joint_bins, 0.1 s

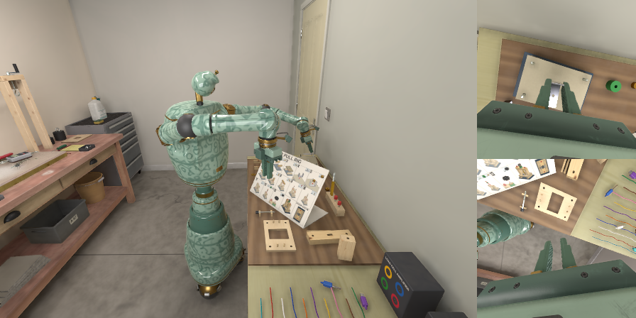R joints 118 26 -111 61 -103 111 -71, 586 -231 352, 0 0 -100, 91 -41 0, 17. L joints 81 70 -89 74 -124 71 -162, 527 569 150, 30 17 -94, 49 -87 0, 21. Torso joints 383. Base. Camera 929 -913 765, -52 75 -41, 83 55 -5

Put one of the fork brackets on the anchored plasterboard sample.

128 128 128 128 128 128 128 39 124 126 128 124 131 121 127 0 128 128 128 128
